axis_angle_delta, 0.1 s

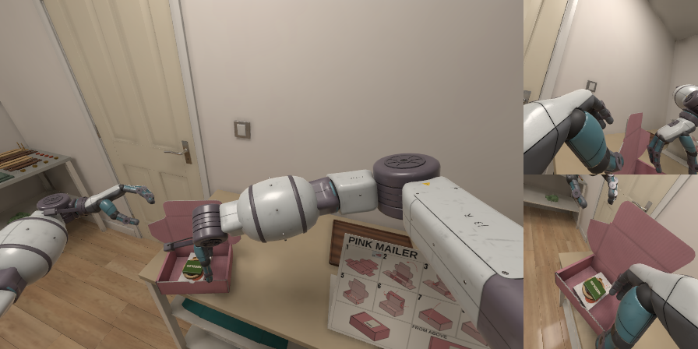R 603 107 941, -16 0 -99, 97 20 -16, 83, tips 21 6 154, 30 109 154, 6 109 155. L 769 332 1052, -27 -83 -49, -67 53 -53, 62, tips 21 -17 154, 30 -99 155, 6 -99 155. Base. Camera 152 -12 1543, 85 -11 -52, -13 -99 0

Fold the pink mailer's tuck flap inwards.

right position: -0.8 -1.0 0.1; rotation: -0.14 0.16 -0.98 9.5; gripper: 8.3; thumb: 0.0 0.0 0.0; index: 0.0 0.0 0.0; middle: 0.0 0.0 0.0
left position: 0.0 0.0 -0.1; rotation: 0.71 0.52 0.48 0.2; gripper: 6.3; thumb: 0.0 0.1 0.0; index: 0.0 -0.1 0.0; middle: 0.0 -0.1 0.0
base: 0.0 0.0 0.0
